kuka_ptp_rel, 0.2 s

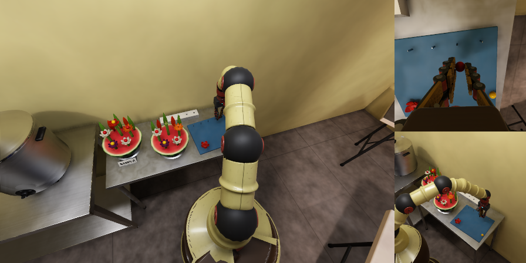R joints 40 44 25 65 0 45 -21, 578 -464 94, 1 -1 -100, -34 -94 1, 18. Torso joints 299. Camera 38 139 983, 47 -36 -81, -60 -80 0

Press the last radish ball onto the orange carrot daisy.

PTP_REL {A1 -2.39, A2 -5.22, A3 0.96, A4 4.30, A5 -0.07, A6 -0.39, A7 2.94}
GRIP(0.4)
